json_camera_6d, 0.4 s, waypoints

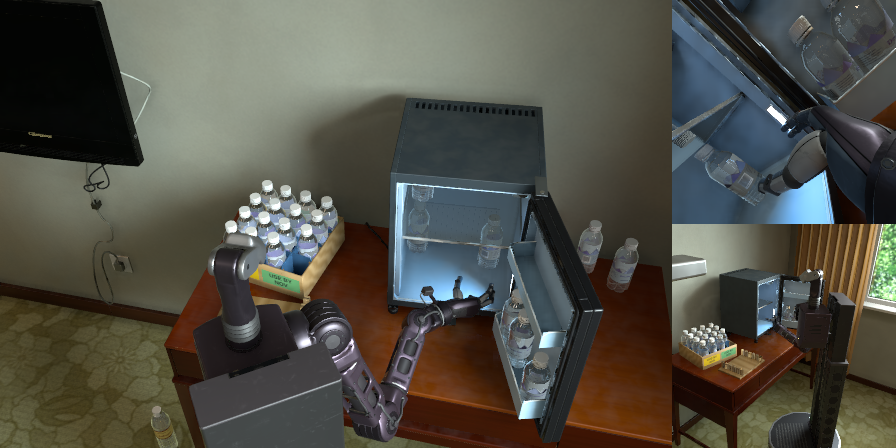R 358 155 1749, 41 -60 69, 91 25 -33, 68, tips 13 -1 104, 20 80 105, 5 79 105, -9 34 55, -18 33 50. Base. Camera 1425, -3 -75 -66
{"arm": {"position": [0.358, 0.155, 1.749], "rotation": [-0.026, -0.759, -0.650, 0.912, 0.248, -0.326], "gripper": 0.068, "thumb": [0.013, -0.001, 0.104], "index": [0.020, 0.080, 0.105], "middle": [0.005, 0.079, 0.105], "ring": [-0.009, 0.034, 0.055], "little": [-0.018, 0.033, 0.050]}, "base": [0.000, 0.000, 0.000]}

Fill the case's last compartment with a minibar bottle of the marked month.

{"arm": {"position": [0.387, 0.110, 1.800], "rotation": [-0.024, -0.761, -0.648, 0.912, 0.249, -0.326], "gripper": 0.068, "thumb": [0.013, -0.001, 0.104], "index": [0.020, 0.079, 0.105], "middle": [0.005, 0.079, 0.105], "ring": [-0.009, 0.034, 0.055], "little": [-0.017, 0.032, 0.049]}, "base": [0.000, 0.000, 0.000]}
